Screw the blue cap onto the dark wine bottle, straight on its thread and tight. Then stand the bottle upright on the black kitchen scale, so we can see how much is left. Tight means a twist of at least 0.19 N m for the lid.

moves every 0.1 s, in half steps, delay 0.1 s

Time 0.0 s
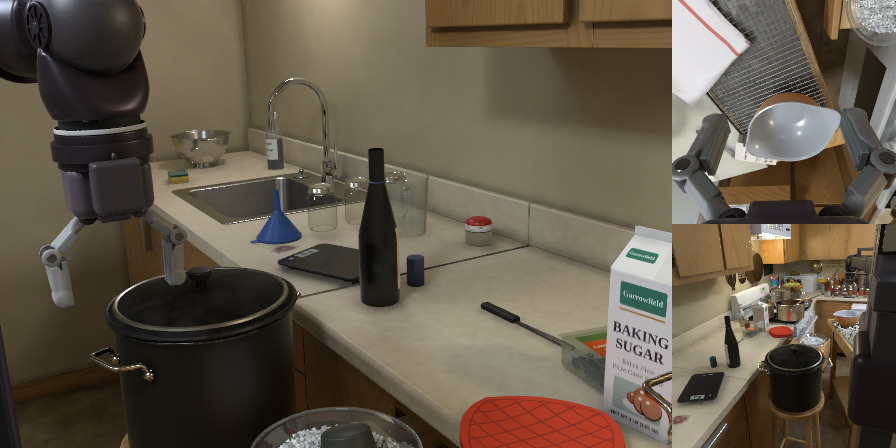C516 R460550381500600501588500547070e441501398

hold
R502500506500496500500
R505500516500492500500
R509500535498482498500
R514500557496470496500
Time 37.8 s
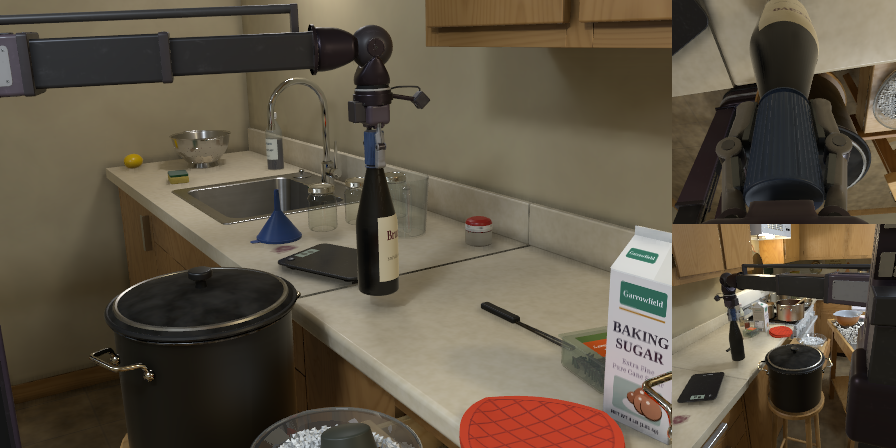C516 R516562574500600500537500407033e491513569

R480500556500492500500
R474498580502490500500
R471496594502488500500
R470498603500486500500
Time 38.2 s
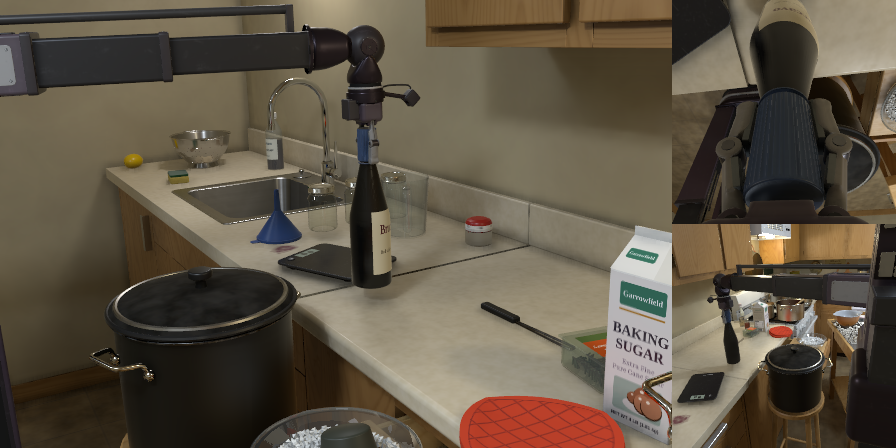C516 R512562586500600500542500409033e487513579

R469498601500486500500
R469498601500486500500
R469498599502486500500
R471498594502488500500
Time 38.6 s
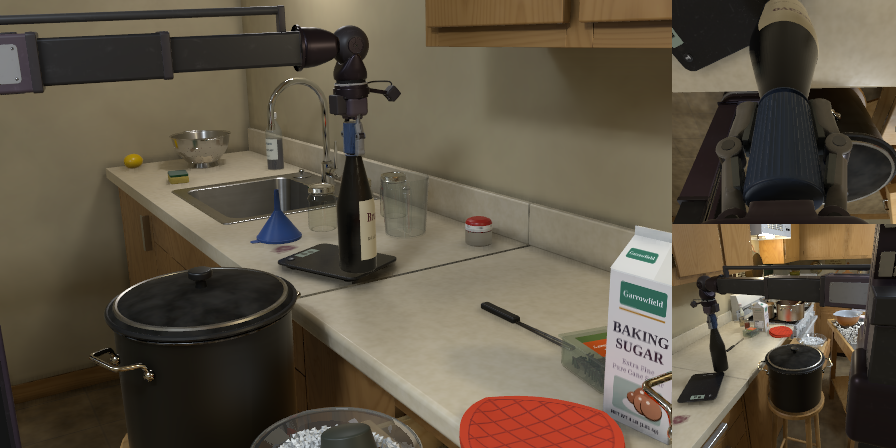C516 R506561608500600500552500414033e482512599

R472498586500488500500
R477498570500490500500
R482498552500492500500
R489498535
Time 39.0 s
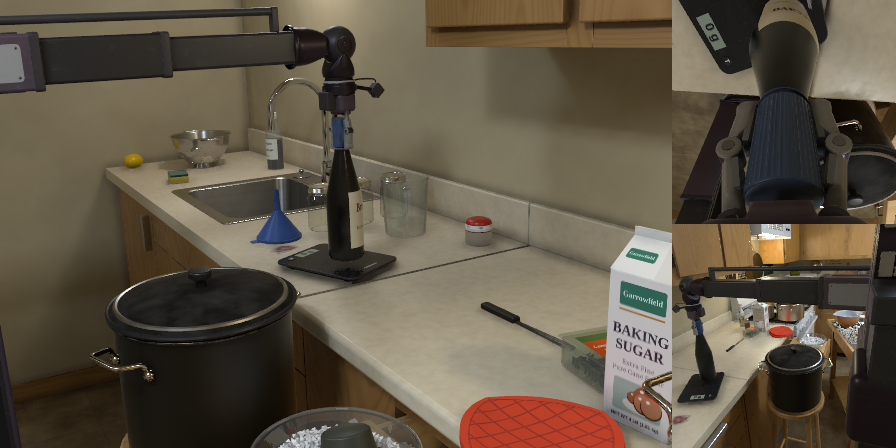C516 R501561627500600500559500419033e478512615

R494498521500498500500
hold
hold
R498498498
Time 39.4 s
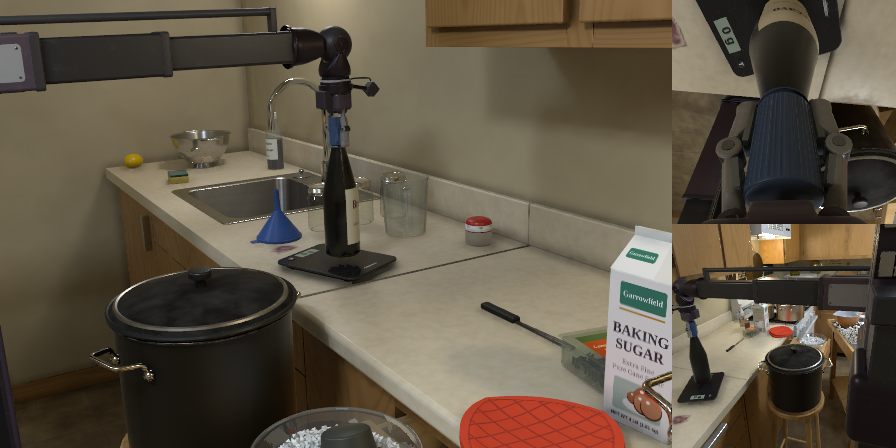C516 R500561633500600500561500421033e477512620

hold
R498500500
R498508498e498510498
R498518498e498520498
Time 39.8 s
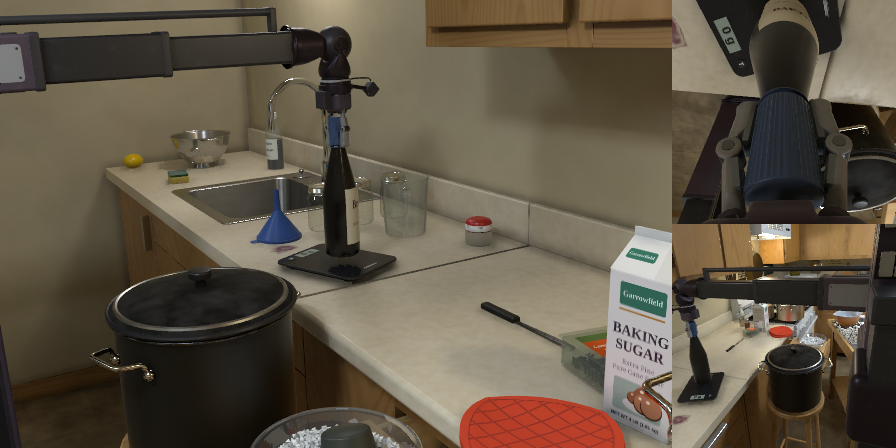C516 R499562633500600500561500421033e477513621

R498524498e498526498
R500518500e498520500
hold
hold
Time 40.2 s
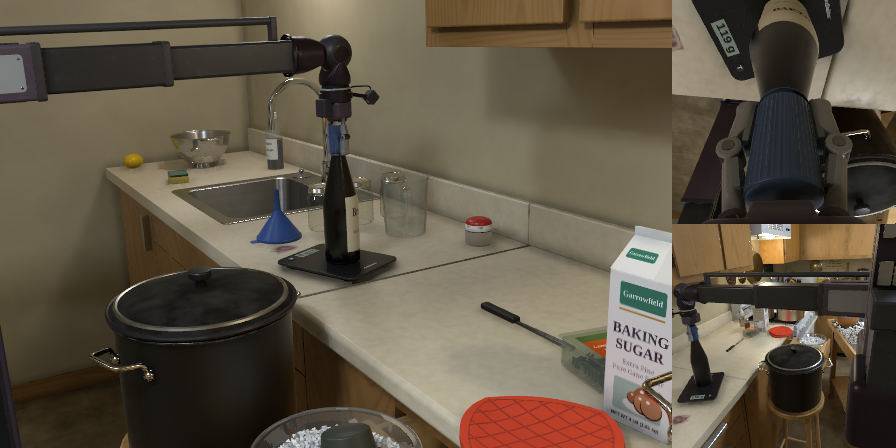C516 R499566633500600500561500421033e477517621

R500500500
hold
hold
R500500500500500500523
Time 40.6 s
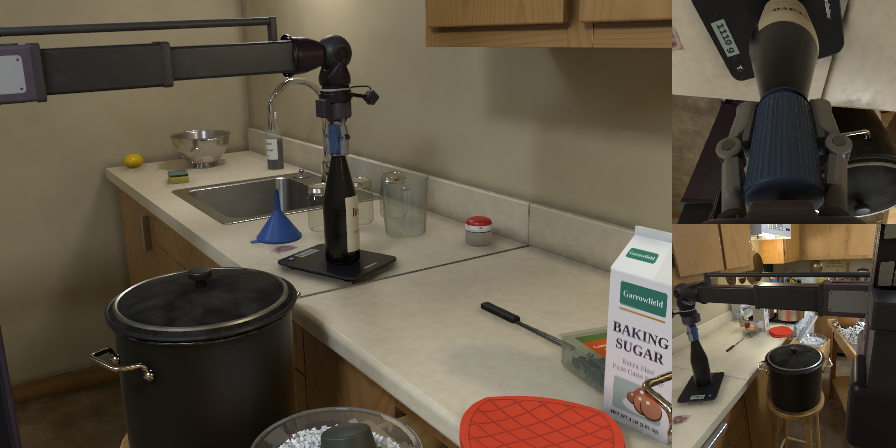C516 R499566633500600500561500421033e477517621

hold
hold
hold
hold
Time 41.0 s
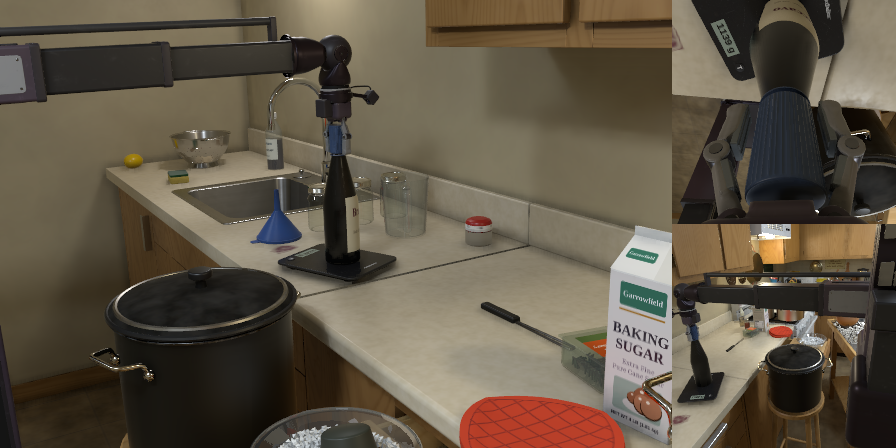C516 R499566633500600500561500421050e477517621

R500500498
R494500494500500500514
R483500487
R466500474504500496500
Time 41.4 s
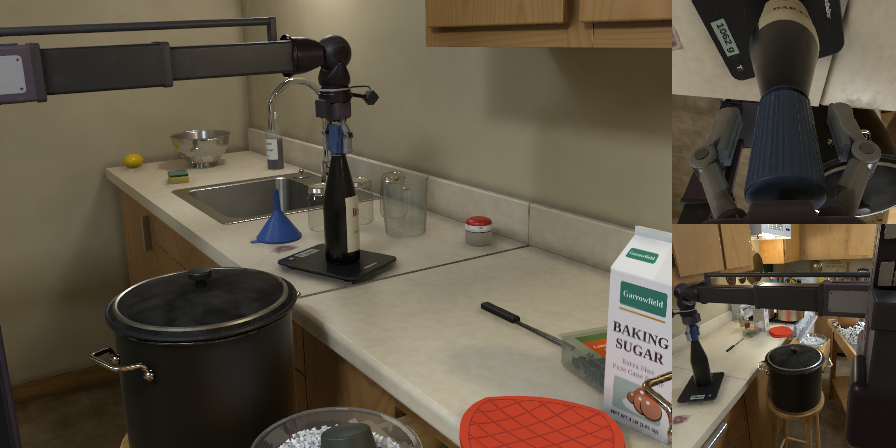C516 R499566632500600500561500421058e476517620

R447498460509502489500
R443496456513502481500
R451494466516500477500
R464490477520500474500
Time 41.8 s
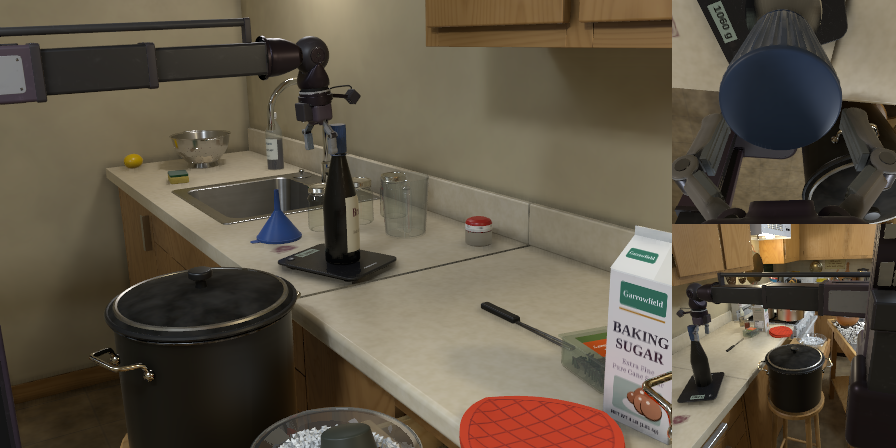C516 R489566625508600506560500420070e463517611

R470488480522500472500
R470484480522500472500
R468478480520500472500
R469476482518502475500
